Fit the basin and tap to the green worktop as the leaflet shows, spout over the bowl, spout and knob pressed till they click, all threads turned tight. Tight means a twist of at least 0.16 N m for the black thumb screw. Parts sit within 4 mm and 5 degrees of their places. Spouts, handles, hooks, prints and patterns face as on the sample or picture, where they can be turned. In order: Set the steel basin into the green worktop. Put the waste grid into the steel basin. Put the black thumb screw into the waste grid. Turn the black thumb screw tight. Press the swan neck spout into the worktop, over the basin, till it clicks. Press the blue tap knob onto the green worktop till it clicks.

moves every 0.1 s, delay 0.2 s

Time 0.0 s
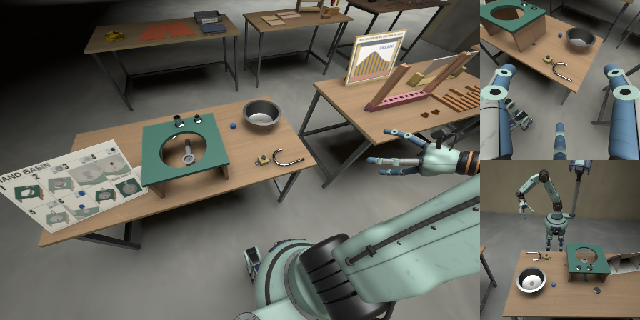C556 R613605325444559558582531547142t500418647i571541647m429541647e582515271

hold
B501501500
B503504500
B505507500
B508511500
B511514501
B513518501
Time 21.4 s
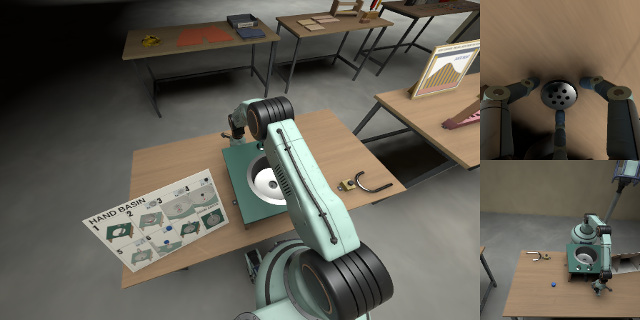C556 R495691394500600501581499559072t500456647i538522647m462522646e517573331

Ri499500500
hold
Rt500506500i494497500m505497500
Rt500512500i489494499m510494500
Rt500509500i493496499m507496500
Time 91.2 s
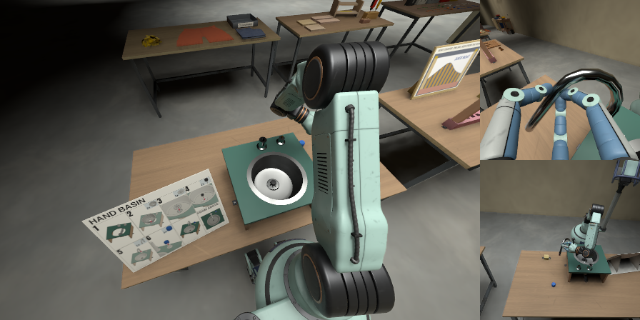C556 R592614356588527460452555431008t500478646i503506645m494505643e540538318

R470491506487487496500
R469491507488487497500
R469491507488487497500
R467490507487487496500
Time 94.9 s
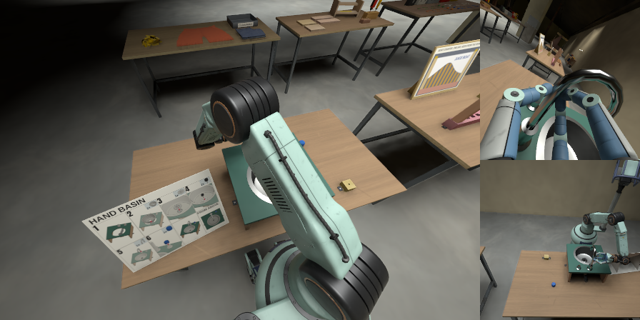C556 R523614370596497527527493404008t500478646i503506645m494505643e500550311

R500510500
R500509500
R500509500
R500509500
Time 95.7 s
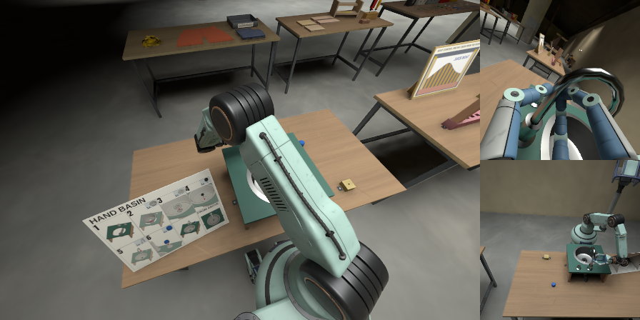C556 R523619371596496527527494404008t500479646i505506646m495505643e498554313

hold
R501507501
R500503502
R500500502
R500497502
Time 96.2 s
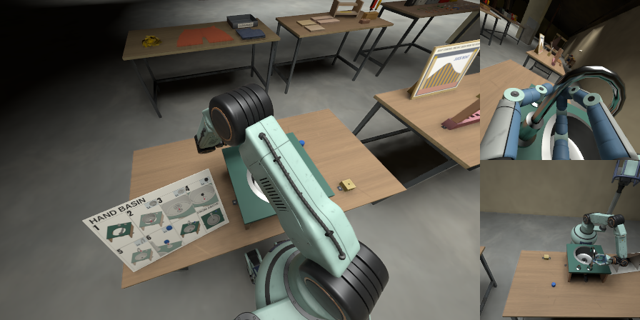C556 R523620371596496527527495404008t500479645i506506646m497505643e498555313

hold
R500498501
hold
hold
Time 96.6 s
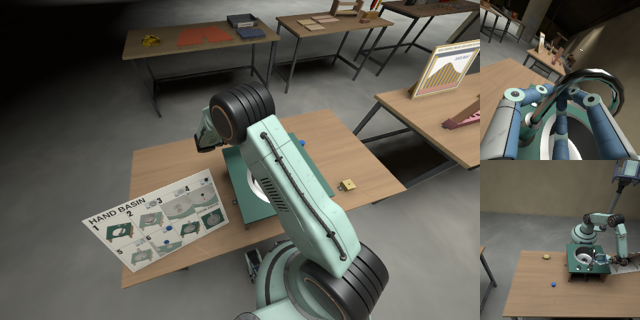C556 R523619370596497527527493404008t500479645i504507646m495506643e499553312

Rt500518491i479485483m518488486
Rt500499500i499500500m501500500
Rt500498500i502501500m499501500
Rt500496500i504501500m497501500
Rt500490500i514506499m487506500
Rt500485501i520508500m481508502
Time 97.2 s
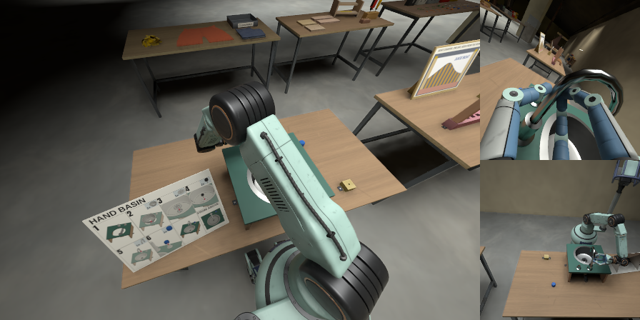C556 R523619370596497527527493404014t500477646i506509647m493508644e499553312

Rt500491501i522508500m480508502
Rt500499501i519506500m488505502
Rt500504500i514503500m495502501
Ri511500500
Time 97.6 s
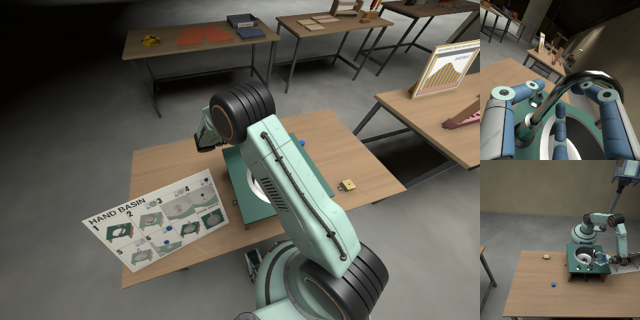C556 R523619370596497527527493404047t500464646i524517646m475515646e499553312

hold
Ri508497501
R494499499
R484500496i507496502
R480491495500500501500
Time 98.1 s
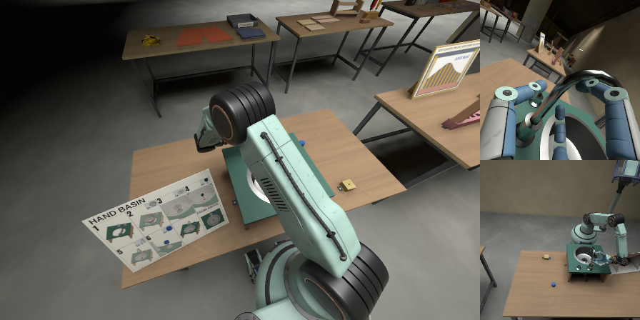C556 R523619370596497527527493404050t500468646i529520645m472516646e499553312

R482474496500501503500i503495501
R490459499501503506500i495499500
R499451503501504508500i492500500
R510451509502505510500
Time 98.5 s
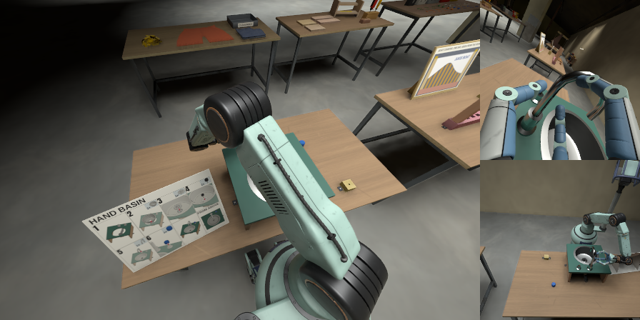C556 R516613368596500526526494404053t500468646i536516647m472516646e497551309

R522458515502506512500
R533469521503507514500
R542484524503507515500
R544498525503507516500
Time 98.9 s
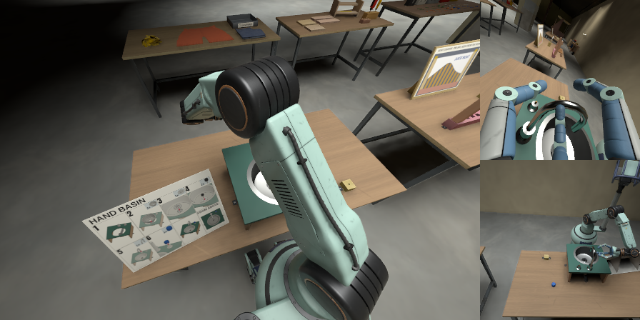C556 R520593372597514519520500402049t500468646i529516647m472516646e506538304

R541508523504507516500
R540514522504507517500
R537518520503507517500
R535520519503507517500
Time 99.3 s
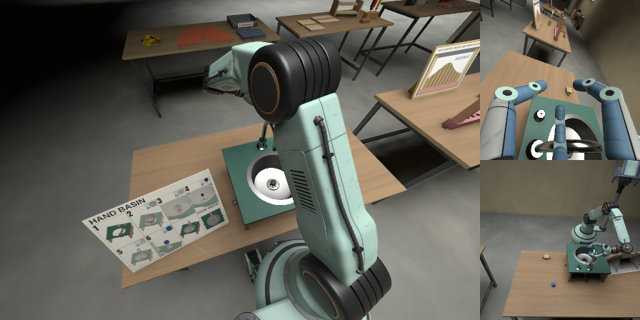C556 R538591382593536510507508401048t500468646i528516647m472516646e518533306

R533522517504507517500
R532523516504507517500
R531524516503507517500
R530526516503507516500
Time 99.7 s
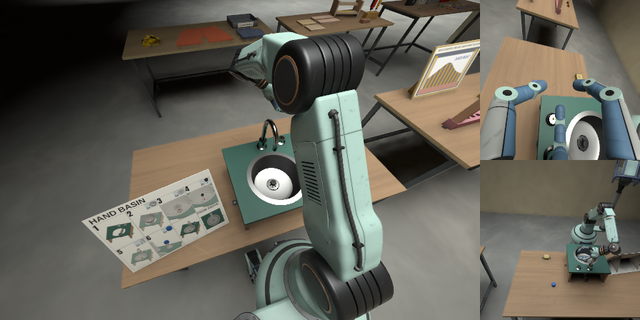C556 R554601390581558502493513401048t500468646i528516647m472516646e527534311

R529527515504507516500
R529529514504508517500
R529530514504508517500
R528532514504507517500
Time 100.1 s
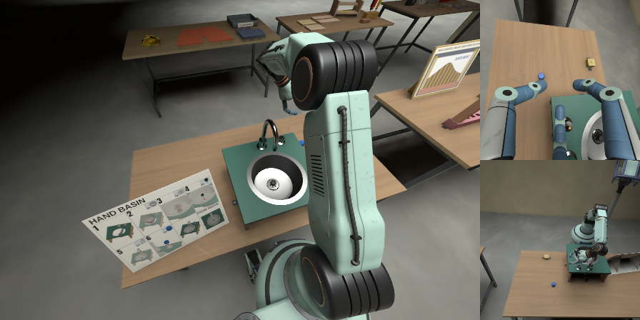C556 R567613397564577498479515403048t500468646i528516647m472516646e537538317

R527534513504507517500
R526537512503507516500
R526540512503507516500
R526544513504507516500
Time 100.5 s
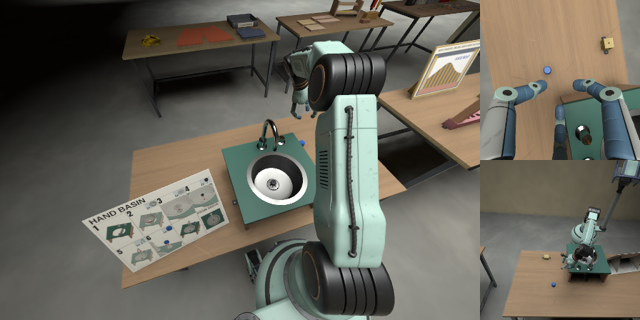C556 R579627403542591496464512408048t500468646i528516647m472516646e548545323

R524545511504507516500
R521548509503506514500
R518550508503506512500
R513551506503505510500
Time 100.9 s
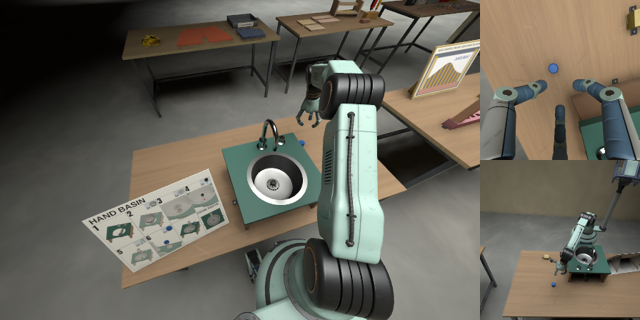C556 R589646408518598497452506413048t500468646i528516647m472516646e561558330

R509549504502503508500
R505542502502502506500
R502530501
R500518500
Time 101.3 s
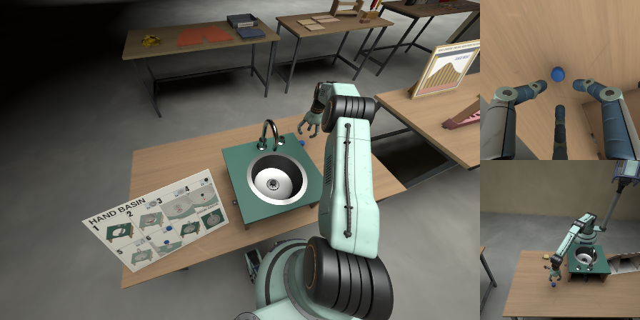C556 R595668411503600499445501416048t500468646i528516647m472516646e570575334

R500507500
hold
hold
hold
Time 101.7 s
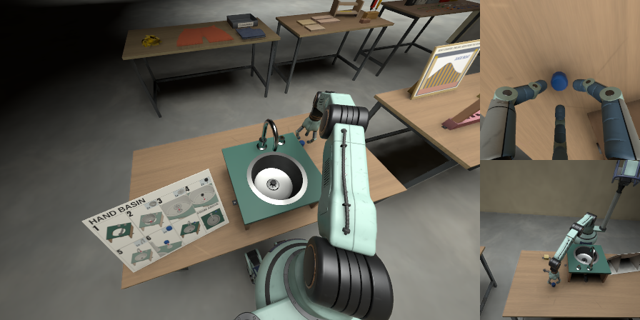C556 R596677412500600500445500417048t500468646i528516647m472516646e571581335

R498510500
R497520501
R498524501
R500522501
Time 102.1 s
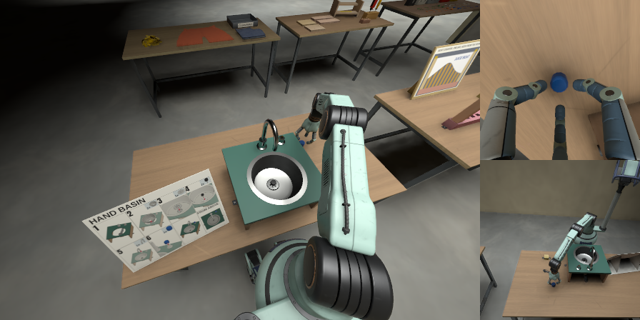C556 R595680412500600500445500417048t500468646i528516647m472516646e571582336

R500520500
R500517500
R500510500
hold
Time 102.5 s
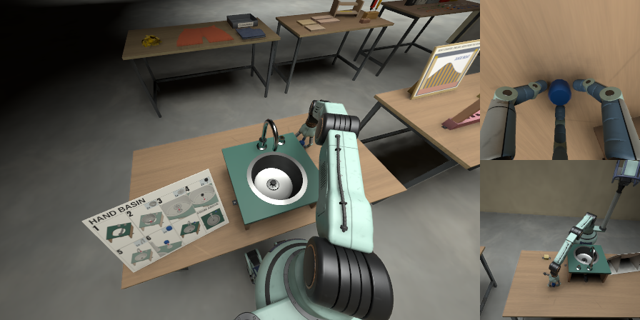C556 R595690412500600500445500417048t500468646i528516647m472516646e572590337

hold
Rt500505500i495498500m504497500
hold
Ri495497500
Rt500504500i495497500m504498500
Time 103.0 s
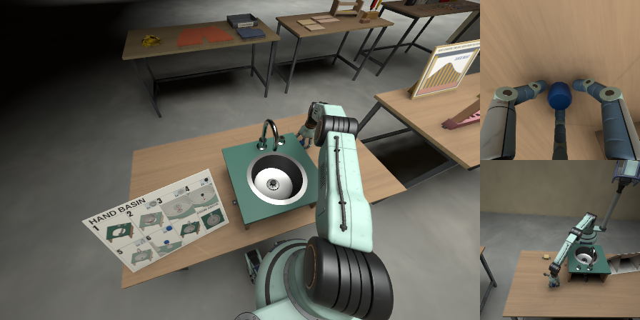C556 R595691412500600500445500417046t500469646i527515647m473516646e572592337

Rt500504500i495497500m504498500
Rt500504500i495497500m504498500
Rt500501500i498499499m501500500
Rt500507497i489494495m510494496
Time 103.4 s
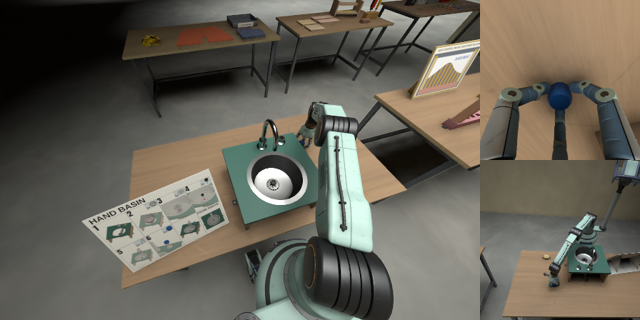C556 R595691412500600500445500417035t500475647i522512647m478513647e572592337

Rt500515493i481489489m519489490
Rt500519491i475486485m524486486
R500498500i476486486
R500490500500501500500
R499479500i477486487
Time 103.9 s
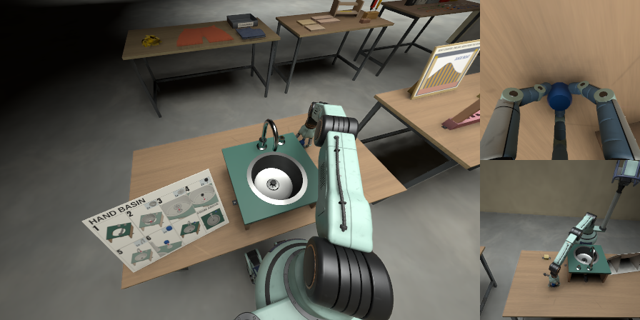C556 R595691412500600500445500417031t500477646i520511646m479512646e572592337

R495466497500503500500
R490457493500506500500
R485453490499508500500
R481454487499510500500
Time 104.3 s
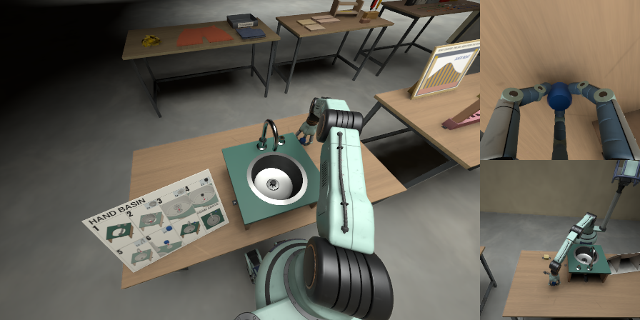C556 R594683411500600500443501418031t500477646i519511646m479512646e571584336

R479456485499512500500
R476456483499513500500
R475459482499514500500
R473460482499515500500
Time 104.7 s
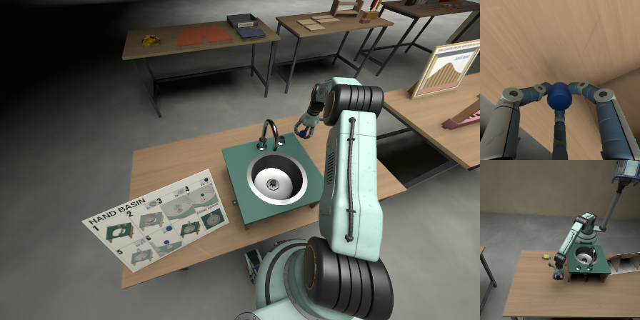C556 R586662406500600501431501428031t500477646i519511646m479512646e565562331

R472460481499515500500
R471461480499515500500
R469462479499515501500
R469464478499514501500
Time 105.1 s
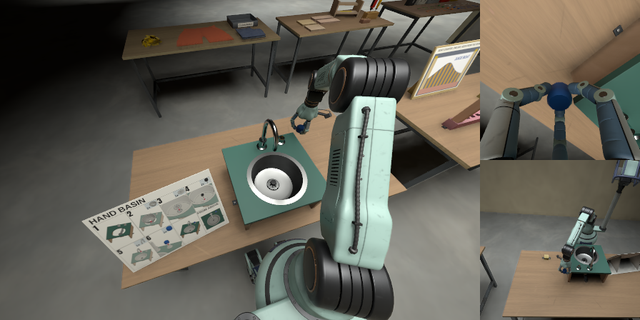C556 R575645398501600500417501444031t500477646i519511646m479512646e558544322

R468465478499512500500
R467469478499510500500
R468478477499508500500
R471489479500506500500
